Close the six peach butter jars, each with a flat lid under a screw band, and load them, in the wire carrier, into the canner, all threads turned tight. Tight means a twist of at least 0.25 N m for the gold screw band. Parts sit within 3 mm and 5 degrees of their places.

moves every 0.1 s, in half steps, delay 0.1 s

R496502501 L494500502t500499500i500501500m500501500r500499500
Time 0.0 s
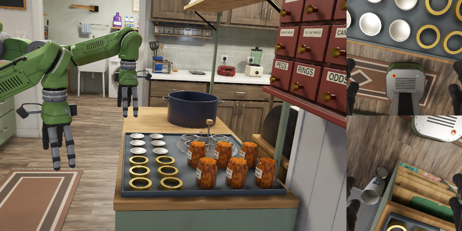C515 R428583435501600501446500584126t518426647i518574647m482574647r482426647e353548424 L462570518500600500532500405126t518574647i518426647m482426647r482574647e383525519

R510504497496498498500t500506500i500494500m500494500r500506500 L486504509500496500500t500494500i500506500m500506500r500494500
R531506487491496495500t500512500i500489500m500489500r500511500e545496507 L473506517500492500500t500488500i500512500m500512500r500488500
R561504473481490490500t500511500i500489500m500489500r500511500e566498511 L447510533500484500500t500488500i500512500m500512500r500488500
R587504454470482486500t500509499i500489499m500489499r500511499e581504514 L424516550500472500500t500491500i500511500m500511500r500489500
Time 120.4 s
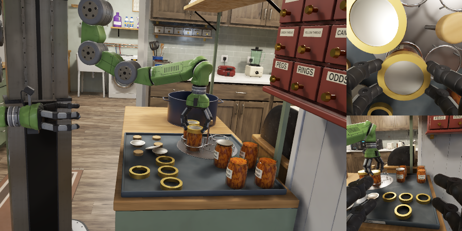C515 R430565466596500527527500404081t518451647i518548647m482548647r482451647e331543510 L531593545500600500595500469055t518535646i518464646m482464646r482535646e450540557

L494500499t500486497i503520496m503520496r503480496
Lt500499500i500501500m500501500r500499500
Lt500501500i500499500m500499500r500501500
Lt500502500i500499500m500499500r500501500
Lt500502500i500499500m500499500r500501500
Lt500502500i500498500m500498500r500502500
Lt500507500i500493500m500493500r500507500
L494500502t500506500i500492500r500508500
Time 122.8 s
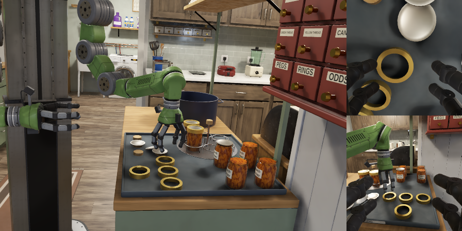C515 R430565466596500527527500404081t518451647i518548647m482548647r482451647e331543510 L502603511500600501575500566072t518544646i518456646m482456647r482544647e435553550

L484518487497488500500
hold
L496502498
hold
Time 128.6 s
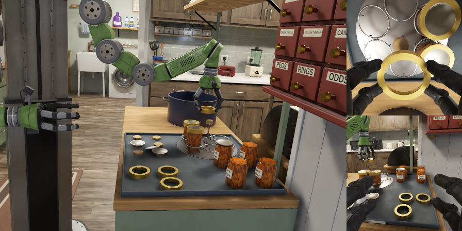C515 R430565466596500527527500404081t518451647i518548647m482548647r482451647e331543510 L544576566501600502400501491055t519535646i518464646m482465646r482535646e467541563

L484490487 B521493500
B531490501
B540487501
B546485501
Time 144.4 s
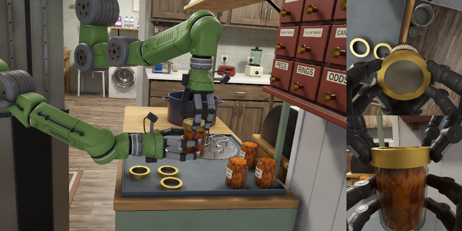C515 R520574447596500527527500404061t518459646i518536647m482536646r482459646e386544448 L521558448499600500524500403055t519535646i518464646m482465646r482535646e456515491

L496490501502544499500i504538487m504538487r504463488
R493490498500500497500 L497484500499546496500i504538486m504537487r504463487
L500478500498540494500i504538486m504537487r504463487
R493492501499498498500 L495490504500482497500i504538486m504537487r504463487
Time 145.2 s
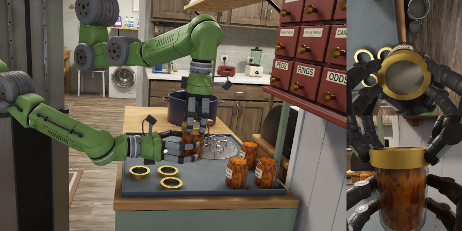C515 R519576448596502527527500404060t518459646i518536647m482536646r482459646e385545448 L520561448497600501503501400055t518535646i518464646m482465646r482535646e456515492

L494494499502506499500i504538487m505537487r505463488
R493494498 L494494502500518500500i504538487m505537487r505463488
L494492502500518500500i504538487m505537487r505463488e529502497
L496490501502510499500i504538486m505537487r505462487
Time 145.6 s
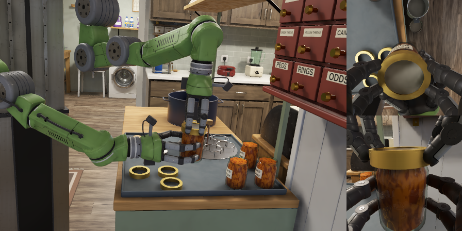C515 R519577447596502527527501404061t518459646i518536646m482536646r482459646e385545448 L520562448496600501497501400055t519535646i518464646m482465646r482535646e457515492

Li505538486m505537487r505462487
Li505538486m505537487r505462487
L494498502i505538486m505537487r505462487
Rt500515498i500480496m500480496r500521497 L494498502502504499500i505538486m505537487r505462487
Rt500501500i500499500m500499500r500501500 Li505538486m505537487r505462487
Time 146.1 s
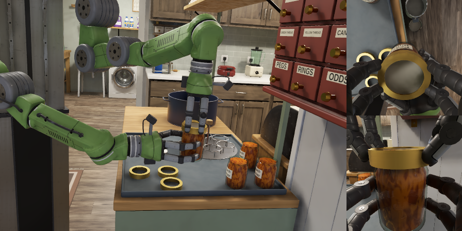C515 R519576447597501525525500403061t518459646i518535646m482535646r482458646e385545448 L520560448497600501493501400055t519535646i518464646m482465646r482535646e457515491

Rt500499500i500501500m500501500r500499500 Li505538486m505537487r505462487
Rt500499500i500502500m500502500r500499500 Li505538486m505537487r505463487
Rt500499500i500502500m500502500r500499500 Li505538486m505537487r505463487
Rt500499500i500503500m500503500r500499500 Li505538486m505537487r505463487
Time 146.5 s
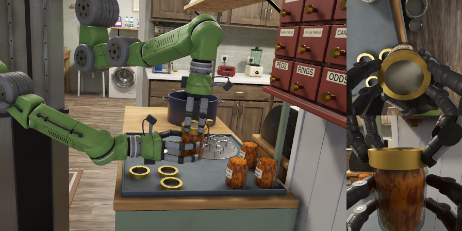C515 R519576447597501526526500403065t518456646i518537646m482537646r482455647e385545448 L520561448497600501492501400055t519535646i518464646m482465646r482535646e457515491

Rt500493500i500511500m500511500r500494500 Li505538486m505537487r505463487
Rt500493500r500494500 Li505538486m505537487r505463487
Rr500494500 Li505538486m505537487r505463487
Rt500501500m500504500r500499500 Li505538486m505537487r505463487
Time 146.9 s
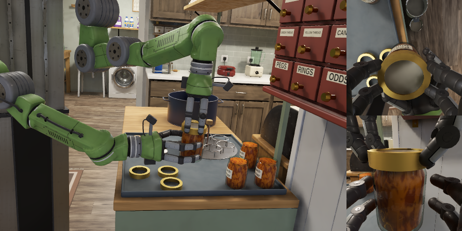C515 R519576447596501526526500404079t518450647i518545647m482545646r482450647e385545448 L520561448497600502492501400055t519535646i518464646m482465646r482535646e457515491

R480498498r500503500 Li505538487m505537487r505463488
R458500490t500503500 Li505538487m505537487r505463488
R429500480 L499494508499494498500i505538486m505537487r505463487
R402500472r500501500e453502505 L505494522500482497500i505538486m505537487r505463487e531518506
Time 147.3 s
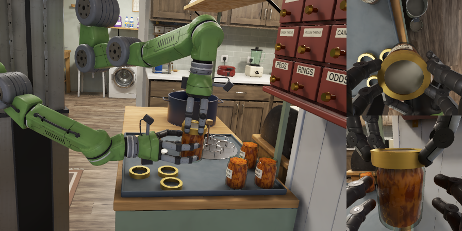C515 R516576446596502527527500404081t518451647i518548646m482548646r482451647e382546448 L520561448497600502492502400055t519535646i518464646m482465646r482535646e457515491

R385500465 L517494548500460497500i505538486m505537487r505463487
R382500460 L529508580503438500500i505538487m505537487r505463488
R386500459 L540508599502422499500i505538487m505537487r505463488
R389496457 L544506607503416497500i505538486m505537487r505463487
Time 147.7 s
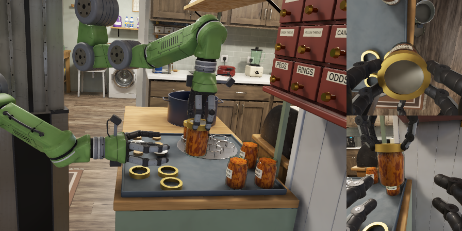C515 R490576438596502526526500404081t518451647i518548646m482548646r482451647e359547452 L526561461498600501528502404055t519535646i518464646m482465646r482535646e459519497

R389488454 L539506610503414497500i505538486m505537487r505463487
R390478451502500496500 L533504613503414497500i505538486m505537487r505463487
R390470448 L526504616503414497500i505538487m505537487r505463488
R393468446e492496506 L521502617502414496500i505538487m505537487r505463488e543512542
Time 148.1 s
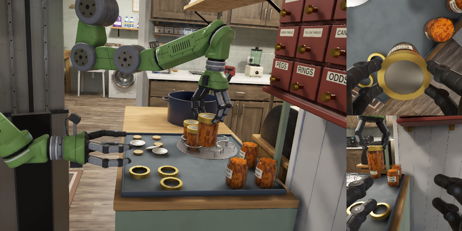C515 R467572428597501526526500403081t518451647i518548646m482548646r482451647e346545459 L536562485498600501581502441055t519535646i518464646m482465646r482535646e462523505

R403470448500498497500e500498500 L521504617502414499500i505538486m505537487r505463487e544504541
R416476455e502500499 L521504617502414499500i505538486m505537487r505463487e550498542
R435484465 L523504616503414497500i505538486m505537487r505463487e553498545
R456492474 L522504614503414497500i505538487m505537487r505463488e557500547
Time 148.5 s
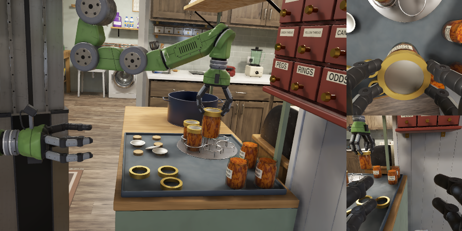C515 R448566419596501527527500404081t518451647i518548646m482548646r482451647e344544462 L543563511499600500600501503055t519535646i518464646m482465646r482535646e465523513

R473498483 L518502607502420499500i505538487m505537487r505463488e561498546
L514500592502432499500i505538486m505537487r505463487e560500544
Re501502494 L509498568502450499500i505538486m505537487r505463487e556502537
L502498543502468499500i505538486m505537487r505463487e550502529
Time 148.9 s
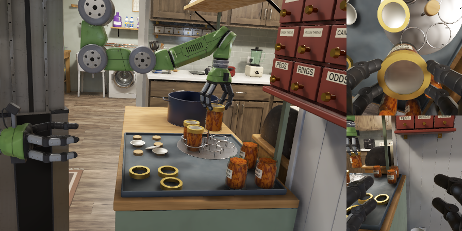C515 R444565416596500527527500404081t518451647i518548646m482548646r482451647e344545462 L548564533499600500583500556055t519535646i518464646m482465646r482535646e470523521

L498496523502482499500i505538487m505537487r505463488e543500521
Li505538487m505537487r505463488
L492498499i505538486m505537487r505463487
Li505538486m505537487r505463487
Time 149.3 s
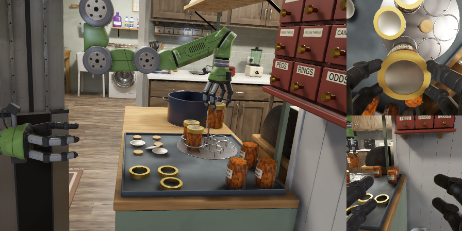C515 R444565416596500527527500404081t518451647i518548646m482548646r482451647e344545462 L549564538500600500576500565055t519535646i518464646m482465646r482535646e471522522

Li505538486m505537487r505463487
Li505538487m505537487r506463488
Li505538487m505537487r506463488
R494502499 L493498498i505538486m506537487r506463487
Li505538486m506537487r506463487
L492496499i506538486m506537487r506463487
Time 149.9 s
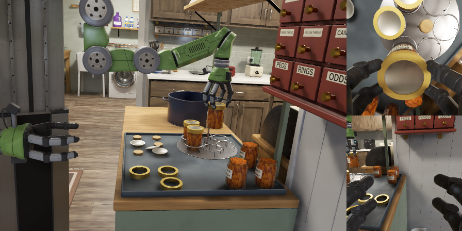C515 R445565416596500527527500404081t518451647i518548646m482548646r482451647e344545462 L549564537500600501576500565055t519535646i518464646m482465646r482535646e471523522

Li506538487m506537487r506463488
Li506538487m506537487r506463488
L492502499i506538486m506537487r506463487
L493518501i506538486m506537487r506463487
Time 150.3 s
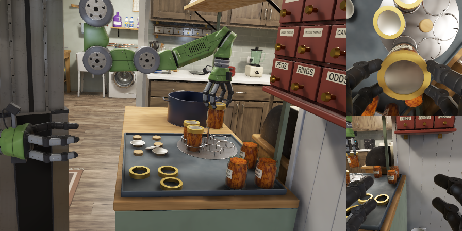C515 R445565416596500527527500404081t518451647i518548646m482548646r482451647e344545462 L549564537500600501576500565055t519535646i518464646m482465646r482535646e471522522

L494538502499500498500i506538486m506537487r506463487
Re504474489 L491564502i506538487m506537487r506463488
L493582501i506538487m506537487r506463488
L492582499i506538487m506537487r506463488
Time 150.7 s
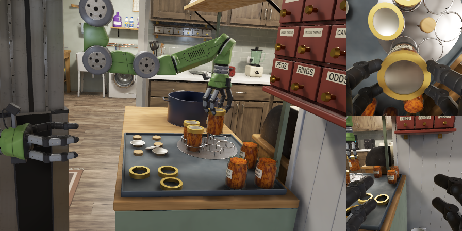C515 R445565416596500527527500404081t518451647i518548646m482548646r482451647e344542461 L550575538500600500576500565055t519535646i518464646m482465646r482535646e471530522

L492574499i506538486m506537487r506463487
L492556499i506538486m506537487r506463487
L492542499i506538486m506537487r506463487
L492526499i506538487m506537487r506463488
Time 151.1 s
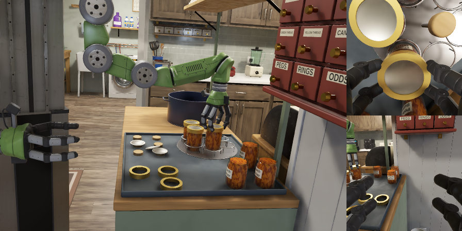C515 R445565416596500527527500404081t518451647i518548646m482548646r482451647e344542461 L550589538500600500576500565055t519535646i518464646m482465646r482535646e470537522

L492516499i506538487m506537487r506463488
L492508499i506538487m506537487r506463488
L490504500i506538487m506538487r506463488
Li506538487m506537487r506463488
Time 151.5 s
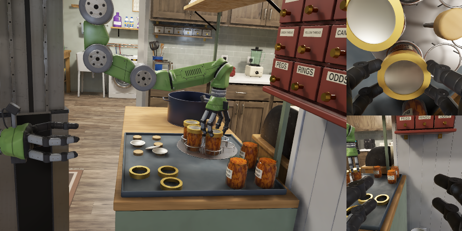C515 R444565416596500527527500404081t518451647i518548646m482548646r482451647e344542461 L550593538500600500576500565055t519535646i518464646m482465646r482535646e469539522

Li506538486m506537487r506463487
Li506538486m506537487r506463487
Li506538487m506537487r506463488
L494498499i506538487m506537487r506463488
Li506538487m506537487r506463488
Li506538487m506537487r506463488
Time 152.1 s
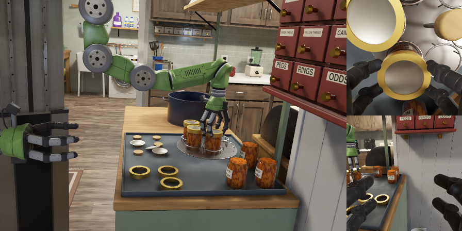C515 R444565416596500527527500404081t518451647i518548646m482548646r482451647e344542461 L550593538500600500576500565055t519535646i518464646m482465646r482535646e469539522

Li506538487m506537487r506463488
Li506538487m506537487r506463488
Li506538487m506537487r506463488
Li506538487m506537487r506463488
Li506538487m506537487r506463488
Lt499474492i504537487m504536488r504464488
Lt499487497i503518496m503518496r503482496
L493500498t500501500i500500501m500500501r500500501
Li500499500m500499500r500501500
Lt500501500i500499500m500499500r500501500
Lt500501500i500499500m500499500r500501500
Lt500502500i500497500m500497500r500502500
L493500501t500507500i500493500m500493500r500507500
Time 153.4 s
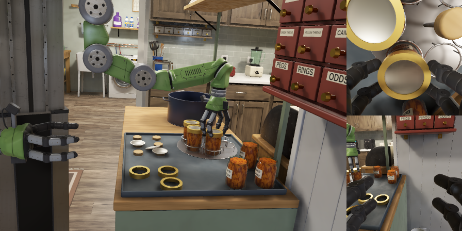C515 R444565416596500527527500404081t518451647i518548646m482548646r482451647e344542461 L550593537500600500576500565062t519539646i518461647m482462647r482538647e469539522

Lt500507500r500508500
Lt500504500i500496500r500505500
Li500499500
L492492499
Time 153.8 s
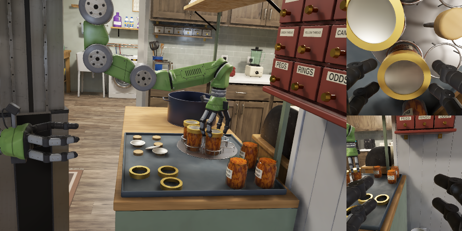C515 R444565416596500527527500404081t518451647i518548646m482548646r482451647e344542461 L550593538500600500576500565073t519545646i518455647m482456647r482544647e469539522

L492478499
L492462481500488500500
L495450453500468500500
L498460419499446498500
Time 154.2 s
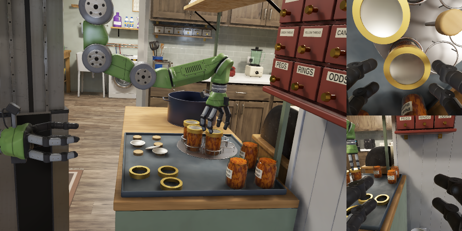C515 R444565416596500527527500404081t518451647i518548646m482548646r482451647e344542461 L550586533501600500568499573073t519544646i518455647m482456647r482544647e469536520

L502482395496432495500
L500498393494432489500
L501504406492438484500
L497506430491454476500
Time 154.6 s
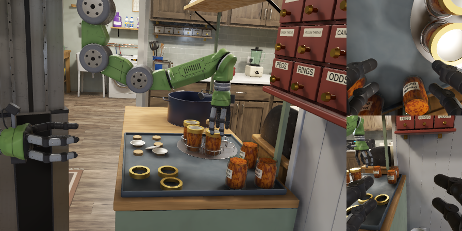C515 R444565416596500527527500404081t518451647i518548646m482548646r482451647e344542461 L551583513507600499530499595073t519544646i518455647m482456647r482544647e468539514

L493506457493470472500
L491502479494484471500
L491500495496494473500
L492500499497500474500
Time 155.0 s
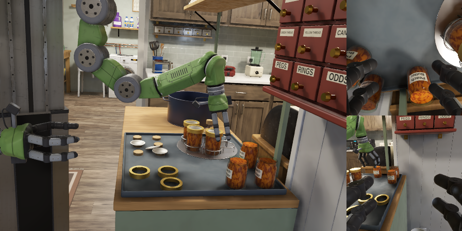C515 R444565416596500527527500404081t518451647i518548646m482548646r482451647e344542462 L552584505529596497510500599073t519544646i518455647m482456647r482544647e456550512

L493500501497500477500
L493500501497500484500
L494500499500500490500
L494500499501500494500
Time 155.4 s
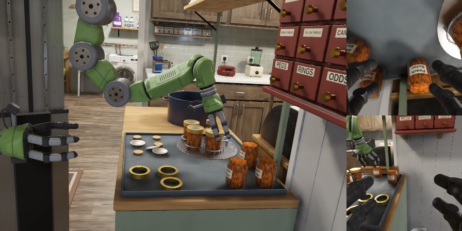C515 R444565416596500527527500404081t518451647i518548646m482548646r482451647e344542461 L551584505541591496510500599073t519544646i518455647m482456647r482544647e449554512

L494500499
hold
hold
R496504498 L494502499
R496512498e500510497 L494510499e528506503
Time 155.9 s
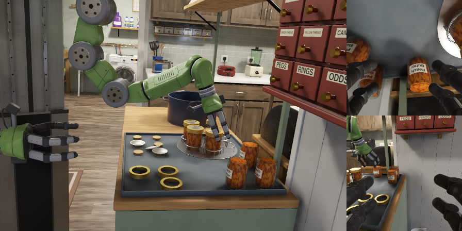C515 R444565416596500527527500404081t518451647i518548646m482548646r482451647e344542461 L551584505542591496510500599073t519544646i518455647m482456647r482544647e449554512

R496526498e500526497 L496526498e528522503
R495542497e500538497 L496542498e528534503
R495552497e502542496 L497552500e527538504
R496550498e502542496 L496548501e527538504
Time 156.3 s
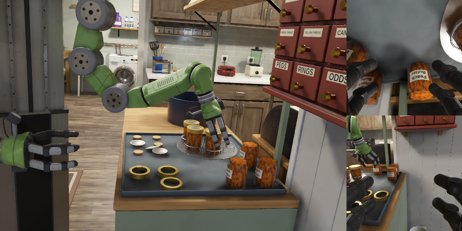C515 R444574416596500527527500404081t518451647i518548646m482548646r482451647e345549461 L551592505542591495510500599073t519544646i518455647m482456647r482544647e448561512

R496544498e500540497 L494542499e528538503
R494542499e500540497 L494540499e528538503
R494540499e500538497 L494540499e528538503
R494534499e499536498 L496534501e531536503
